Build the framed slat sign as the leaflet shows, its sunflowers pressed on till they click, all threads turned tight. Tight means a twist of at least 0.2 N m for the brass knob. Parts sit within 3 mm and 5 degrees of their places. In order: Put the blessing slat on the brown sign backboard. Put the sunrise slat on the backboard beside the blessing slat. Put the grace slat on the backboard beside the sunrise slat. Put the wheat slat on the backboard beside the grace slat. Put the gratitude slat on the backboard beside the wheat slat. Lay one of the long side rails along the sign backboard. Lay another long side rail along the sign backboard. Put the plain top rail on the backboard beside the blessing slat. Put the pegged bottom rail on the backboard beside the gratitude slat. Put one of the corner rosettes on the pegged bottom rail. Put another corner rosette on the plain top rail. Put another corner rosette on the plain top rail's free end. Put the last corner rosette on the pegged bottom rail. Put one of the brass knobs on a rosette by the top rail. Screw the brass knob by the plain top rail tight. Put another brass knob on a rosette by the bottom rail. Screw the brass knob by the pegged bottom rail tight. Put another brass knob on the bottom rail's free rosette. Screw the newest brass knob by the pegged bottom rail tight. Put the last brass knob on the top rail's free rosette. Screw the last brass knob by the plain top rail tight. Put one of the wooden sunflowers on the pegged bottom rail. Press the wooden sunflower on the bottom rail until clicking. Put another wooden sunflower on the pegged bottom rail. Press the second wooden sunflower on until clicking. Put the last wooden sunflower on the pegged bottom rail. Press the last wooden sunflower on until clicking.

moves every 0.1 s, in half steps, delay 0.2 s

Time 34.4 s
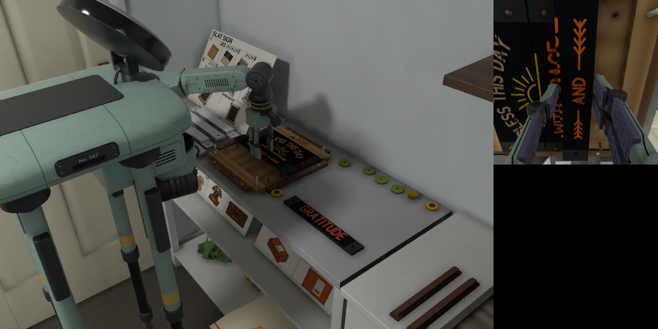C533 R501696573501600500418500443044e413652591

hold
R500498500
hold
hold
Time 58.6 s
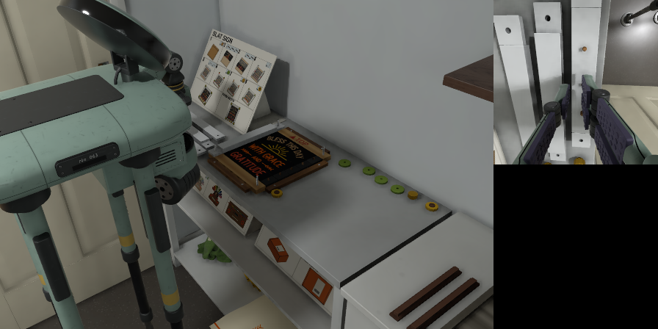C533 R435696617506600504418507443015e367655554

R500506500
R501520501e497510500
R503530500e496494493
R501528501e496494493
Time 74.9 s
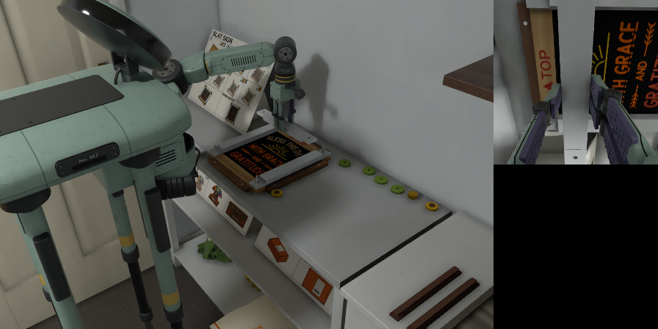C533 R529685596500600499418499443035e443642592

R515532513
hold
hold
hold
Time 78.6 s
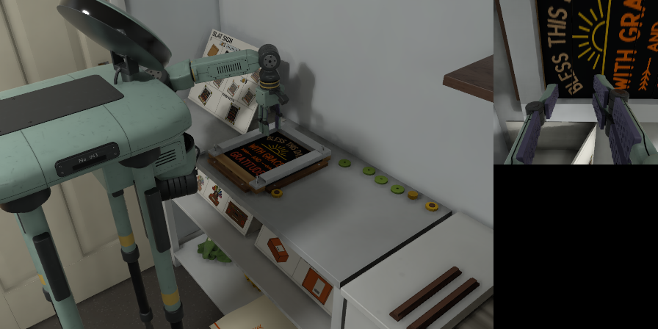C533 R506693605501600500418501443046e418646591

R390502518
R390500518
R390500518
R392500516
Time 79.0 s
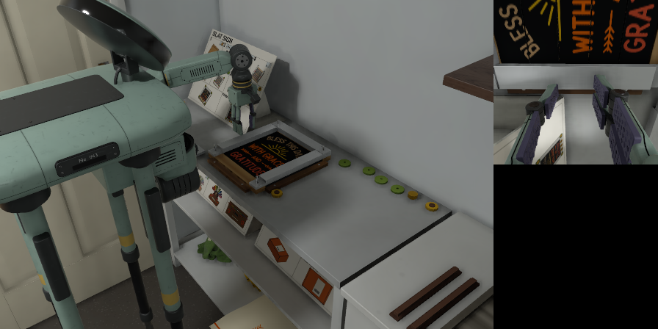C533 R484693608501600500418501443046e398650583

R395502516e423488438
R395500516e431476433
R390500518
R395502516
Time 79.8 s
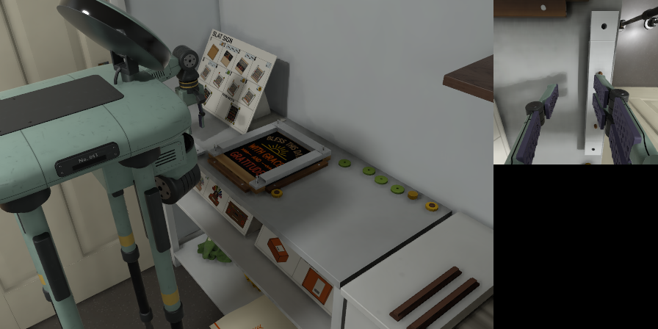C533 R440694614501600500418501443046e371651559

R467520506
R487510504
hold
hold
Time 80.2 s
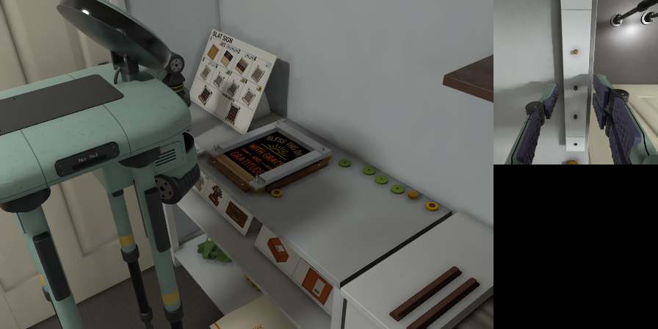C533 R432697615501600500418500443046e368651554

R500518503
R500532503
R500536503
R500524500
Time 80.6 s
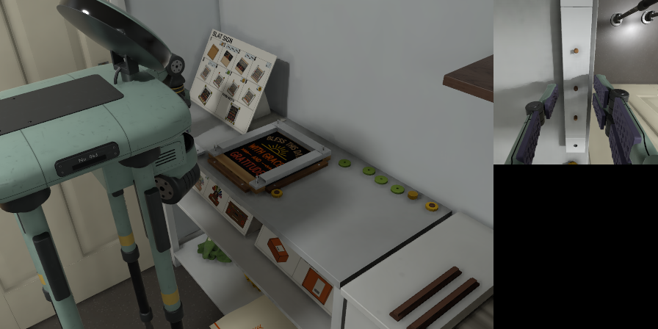C533 R432701616500600500418500443046e368653554

R500514500
hold
hold
R500500500500500500484
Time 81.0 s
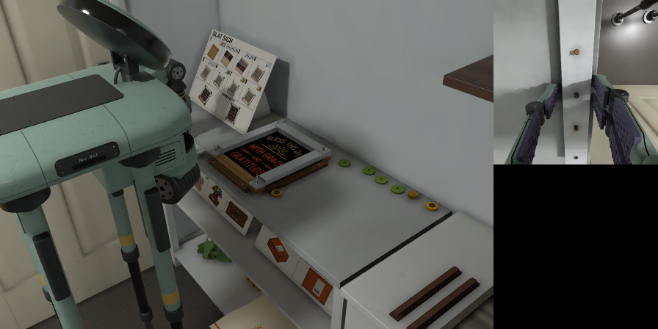C533 R432704616500600500418500443046e367655554

hold
hold
hold
hold
hold
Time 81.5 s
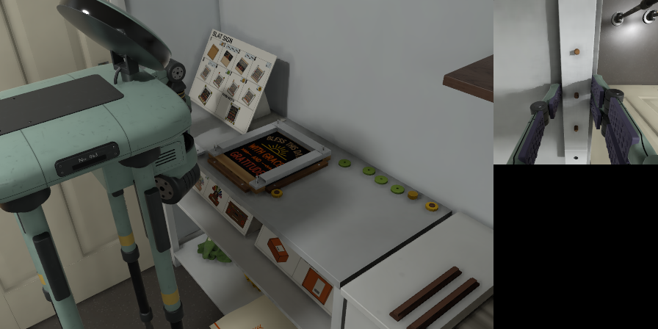C533 R432704616500600500418500443036e367655554

R500500500500500500492
hold
hold
hold
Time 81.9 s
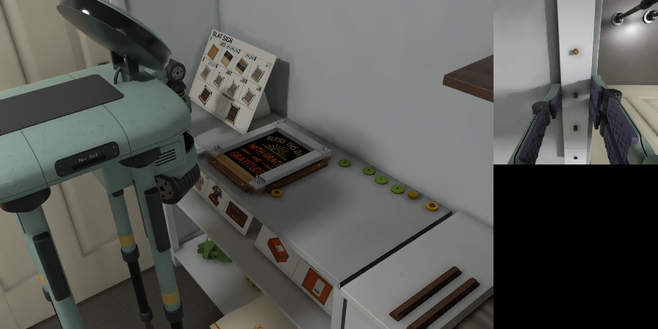C533 R432704616500600500418500443035e367655554

hold
R501476499
R507450493
R525432474
R543432452
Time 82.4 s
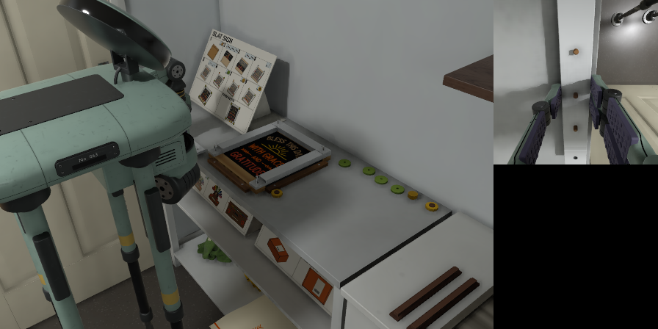C533 R433699615500600500418500443035e368652554

R559450431
R569470419e514464498
R575488413e516468502
R575496413e519490520
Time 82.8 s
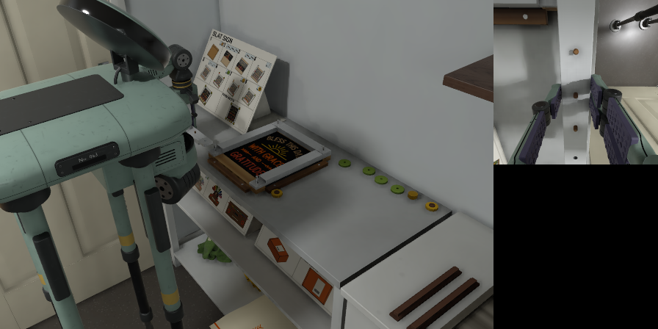C533 R444689603500600501418500443035e370645553

R575498413e523506536
R576500412e530496538
R576500415e540482537
R578502413e549494553
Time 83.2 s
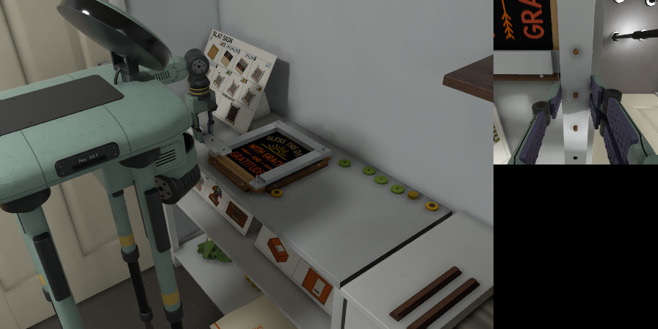C533 R460688585500600501418500443035e375642559

R575506416e555494556
R569508422e559498557
R554514435e556508554
R544520450e548508543
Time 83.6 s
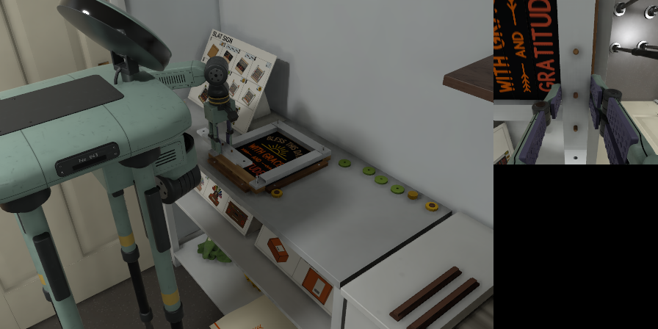C533 R475689569500600500418500443035e386640569

R525516474
R509506492
hold
hold
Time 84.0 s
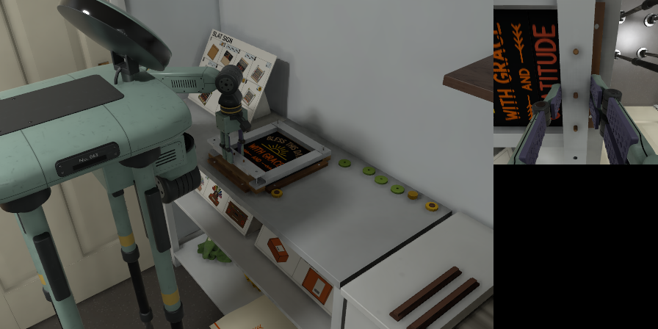C533 R481692562500600500418500443035e392640575

R500502500
R501508499
R501512499
R501512499
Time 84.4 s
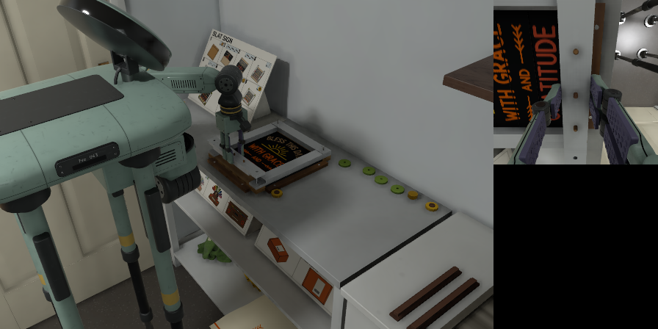C533 R481693562500600500418500443035e392641575

R499510499
R499512499
R500514500
R500512500
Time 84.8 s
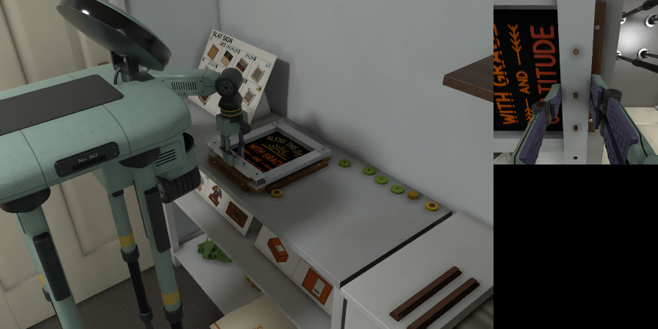C533 R481695562500600500418500443035e392641575

R499510499
R499510499
R500512500
R500512500
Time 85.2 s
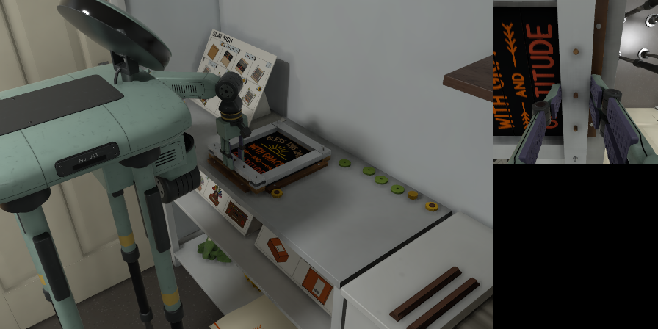C533 R481698562500600500418500443035e392642576

R500512500
hold
hold
R501502499500500500510
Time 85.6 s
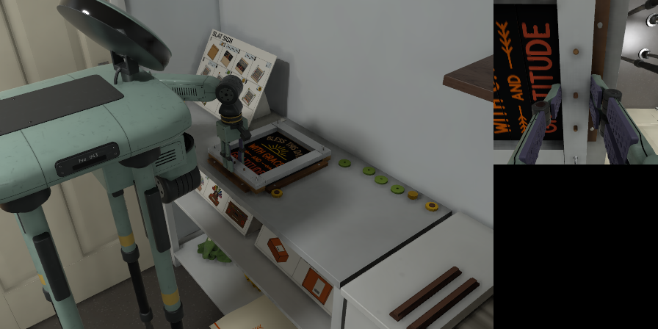C533 R481700562500600500418500443035e392643576

R500502500500500500508
hold
hold
R500498500
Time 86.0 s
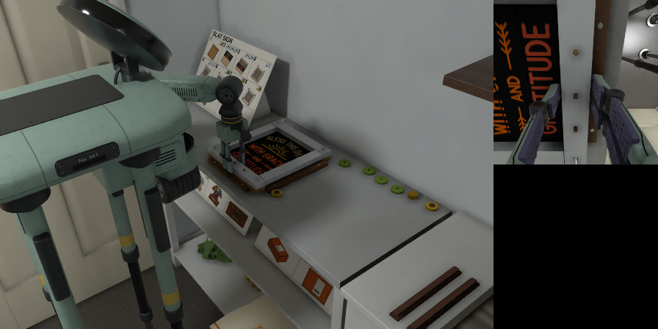C533 R481700562500600500418500443043e392643576

R503482500
R507462499500502500506
R534452493501510501500e546480520
R567456487503516503500e590486547
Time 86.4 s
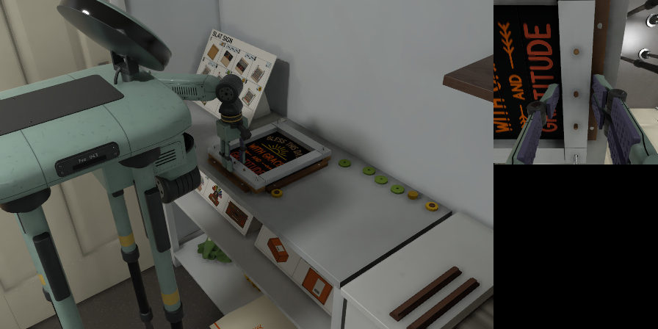C533 R482696562500600500418500443044e392642576

R593470482504520502500e621484553
R602482481504520502500e634498555
R605492478504520502500e639502545
R610500477504520502500
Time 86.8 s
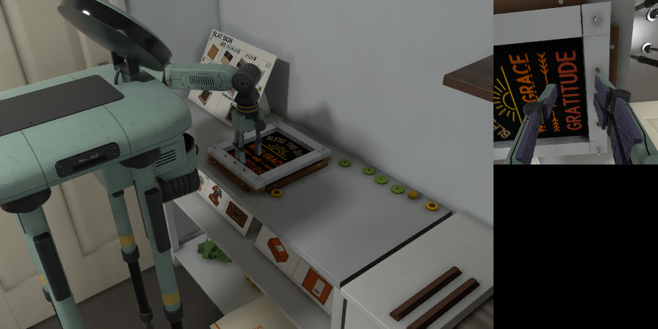C533 R498689559499600502411500454049e414639586

R610502477506522500500
R608500478504522499500
R610500479504522499500e624514504
R610502479504522499500e623526500
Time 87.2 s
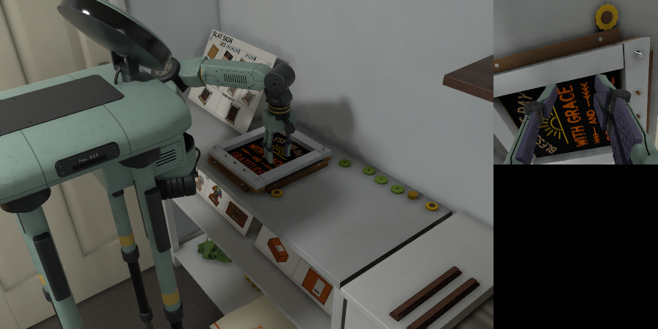C533 R520689555497600505405499468049e441637590

R608502478504522499500e615518488
R608500478504520499500
R610500479504520499500
R610502479504522499500
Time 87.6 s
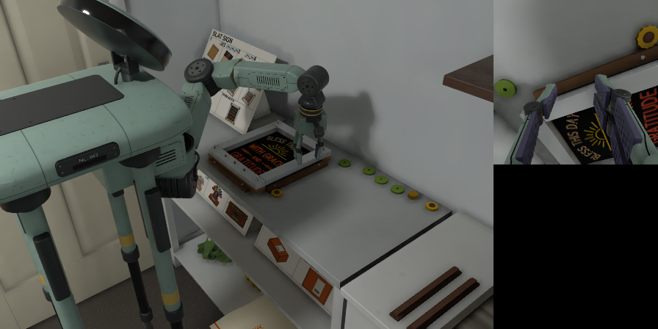C533 R543689551498600508402499482049e465640589

R608502481506522497500
R607500479506522497500
R607504479506522497500
R608508481506520497500
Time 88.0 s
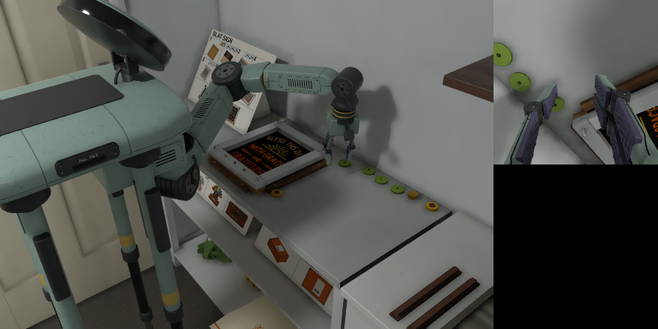C533 R565689547499599511400499497049e486641580

R600514483506518497500
R591522483503518497500
R568534488503516497500
R545542496503514497500
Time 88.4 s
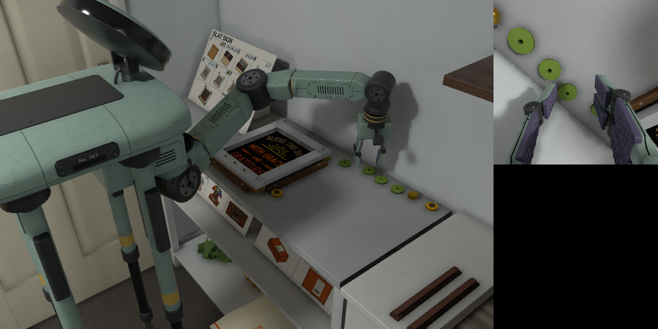C533 R586692543500599514401499511049e503644568

R524532499
hold
R501502501
hold
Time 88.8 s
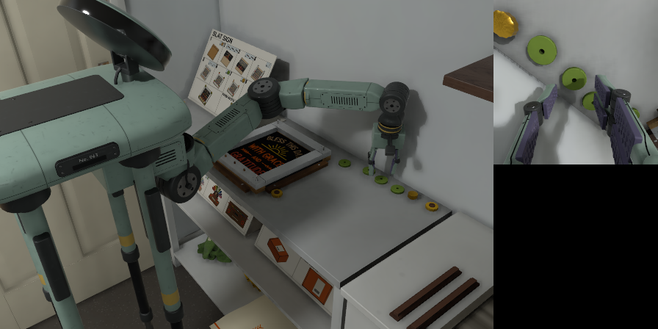C533 R592698542502599515401499517049e507648565

R501502501
R501516499
R501534499
R501540499
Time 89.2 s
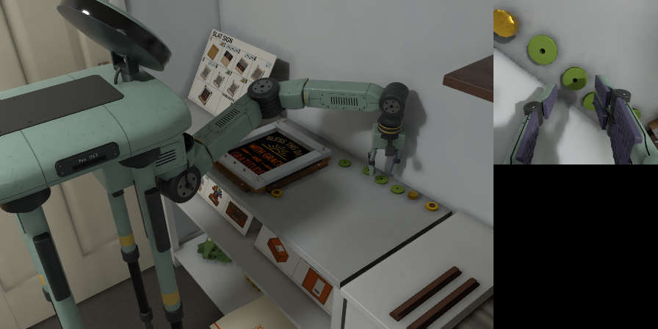C533 R592699542502599515401500517049e507648566

R500530500
R500516500
hold
hold
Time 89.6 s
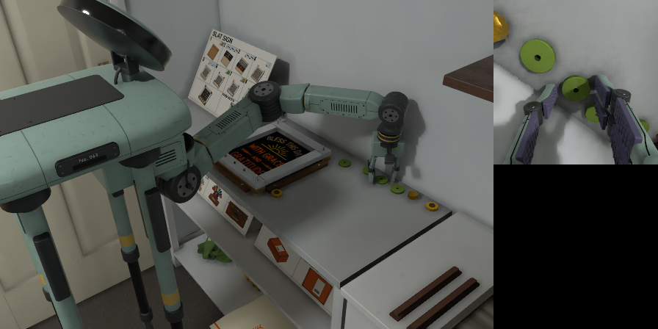C533 R592705542502599515401500517049e507651567

R500502500500502500483
hold
hold
hold
R503502500
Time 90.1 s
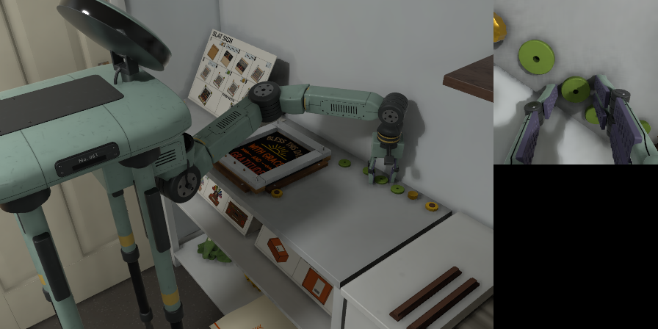C533 R592705542502599515402499518043e507651567

R503502500501500499492
hold
hold
R500502500500498500504
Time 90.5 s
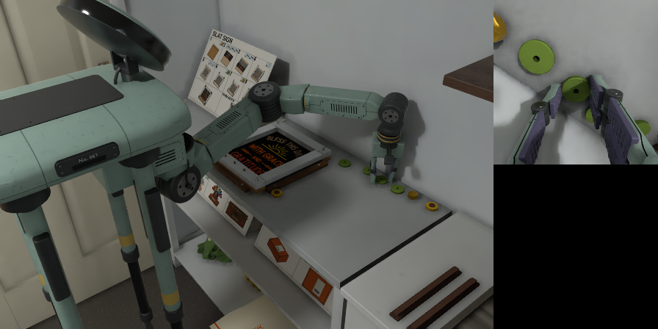C533 R592705542502599516402500518037e507651566

hold
hold
hold
hold
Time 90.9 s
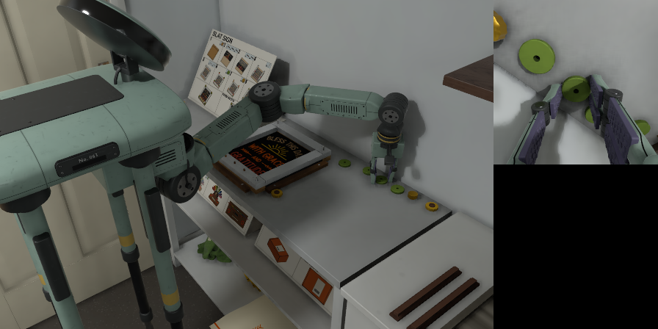C533 R592705542502599516401499517036e507651566

R500478500499502499500
R494452500499504499500
R472426499500508500500
R443422498501512501500
R417434499501514501500
R397458498499514501500
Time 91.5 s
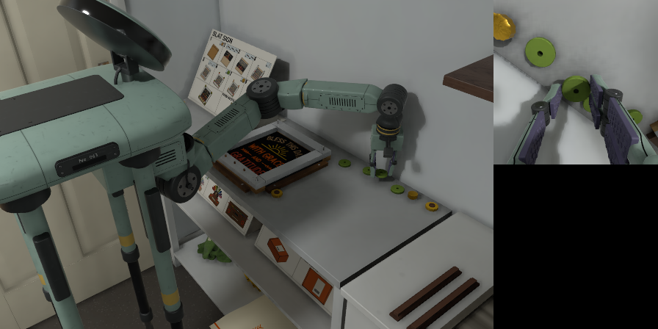C533 R589694541504599515402500521036e503645568

R385480498499514501500
R383492498500514503500
R381498496500514503500
R383500498498514504500
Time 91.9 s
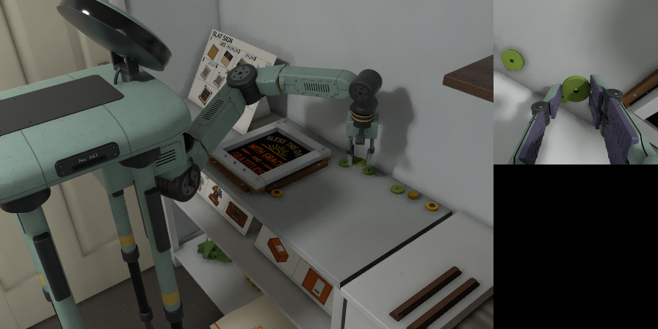C533 R568687541506599515405501531036e486640579

R380502498498514504500
R381500499500514503500
R385500498500514503500
R381502496500514503500
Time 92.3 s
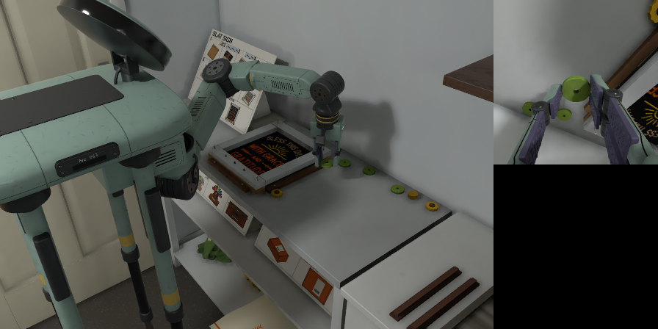C533 R544686540507599515408501540036e468639587

R381502496498514504500
R383502498500514503500
R388506498500512503500
R397512498500512503500e411518510
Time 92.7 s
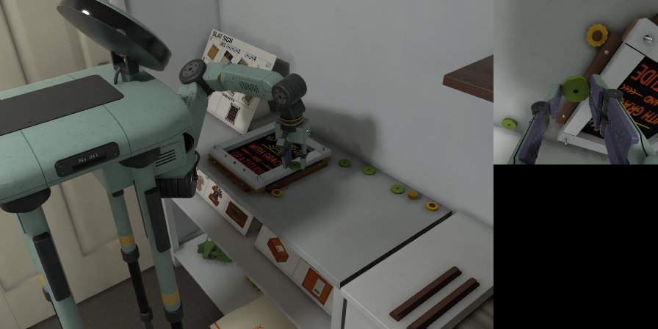C533 R520686538509599514413500549036e449643593

R415520497498510504500e414504501
R435524498498508504500e431506499
R466518499
R489508500499502501500
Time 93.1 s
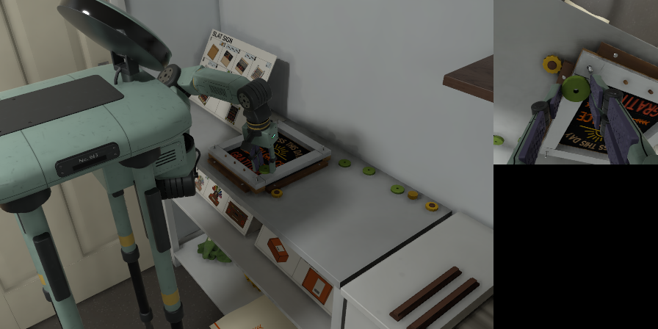C533 R501689538509599514417500556036e432645593

hold
R500500500
hold
hold
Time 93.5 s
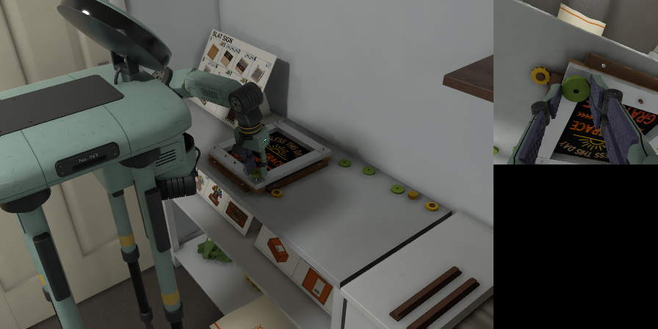C533 R498691537508599513418499557036e431646593

R500506500
R499514499
R497518500
R499516501
R501512501
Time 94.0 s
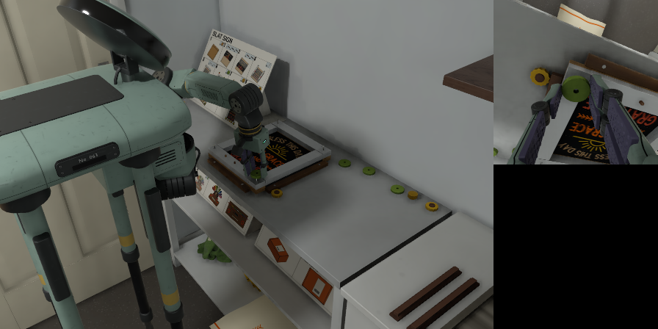C533 R498693537508599513418499557037e431647594

R503510500
hold
hold
hold
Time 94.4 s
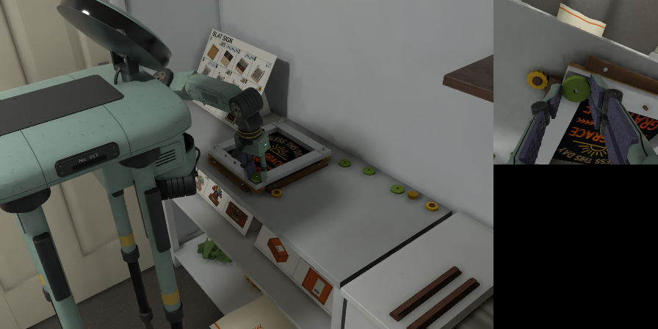C533 R498695538508599513418499557036e431648594

R500500500500500500510
R500500500500500500507
hold
hold
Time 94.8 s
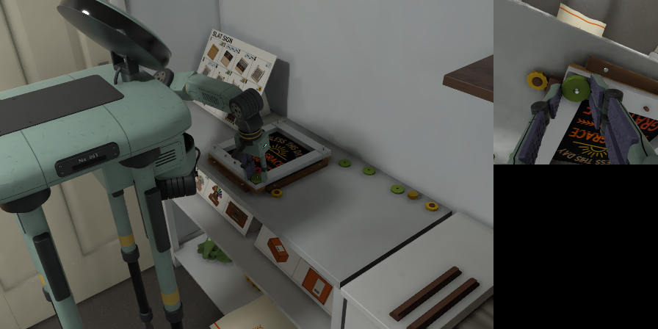C533 R498695538508599513418499557042e431648594

R506490503500502500500
R517472506
R540468517499504501505
R573478528497508503500
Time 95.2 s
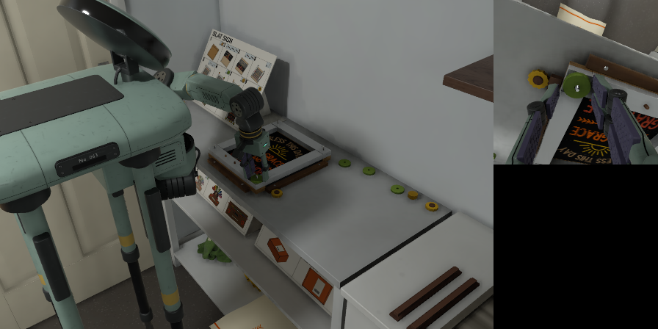C533 R499693538509599513418499558044e432648594

R599490539496510504500
R608496542496510504500
R609498543496510504500
R609500543494512503500
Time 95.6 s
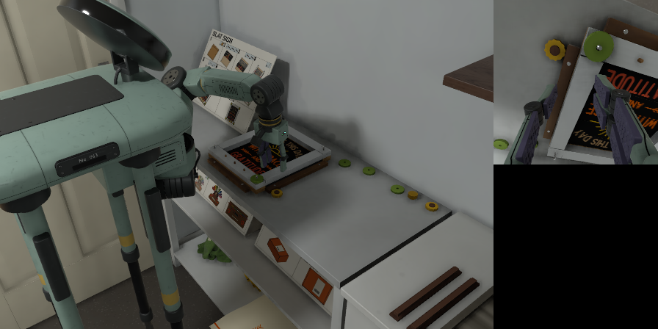C533 R517689545506599509422499563049e444648595

R609500543496512501500
R613500545496512501500
R612502543497510503500
R610504542497510503500
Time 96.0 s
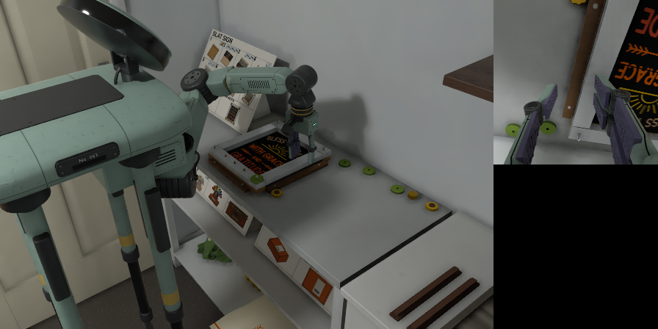C533 R539689555504600504427499569049e460650594

R605508542497510503500
R602514541497510503500
R582526532497510500500
R560536523499508499500
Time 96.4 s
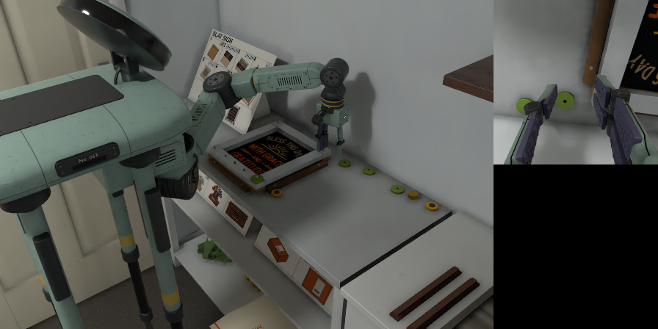C533 R561691564500600501433499574049e477652589

R538534514500506500500
R517520506
hold
hold
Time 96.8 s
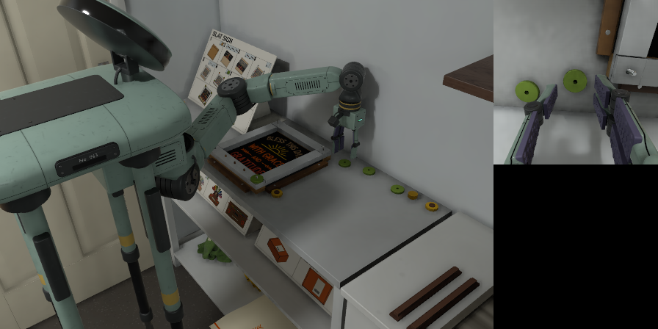C533 R570697567499600500436499577049e484655586

hold
hold
R499512499
R499526499
R499532499
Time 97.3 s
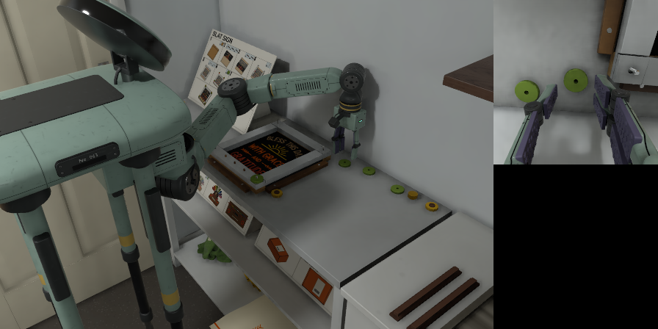C533 R569697567499600500436499577049e484656587

R499530499
R499524499
R500516500
R501508501
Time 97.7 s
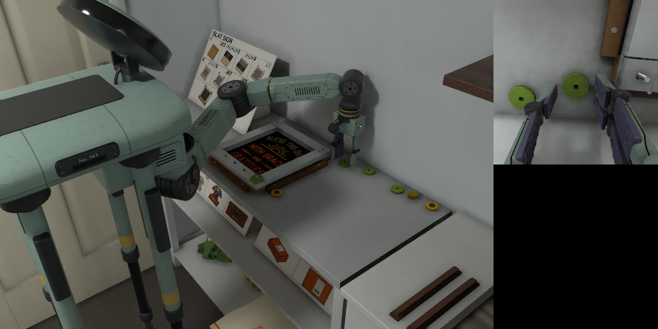C533 R569703567499600500436499577049e483659588

hold
hold
R500500500500500500484
hold
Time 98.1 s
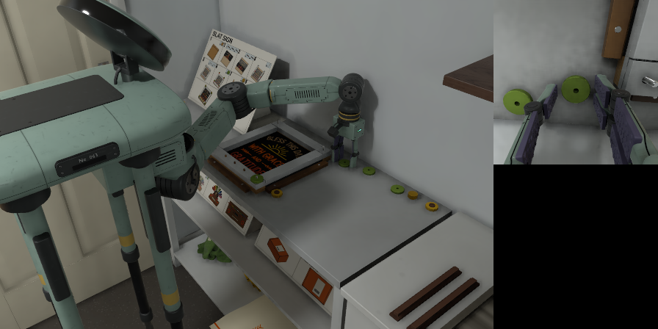C533 R569705567499600500436499577049e483659588

hold
hold
hold
R500500500499500499491
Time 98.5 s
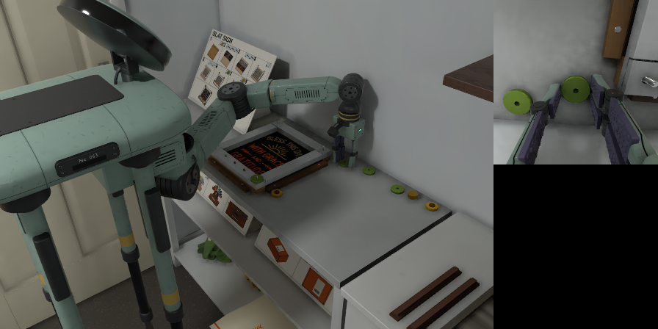C533 R569705567499600500436499577037e483659588

hold
R500500500500500500500
R500500500500500500504
hold
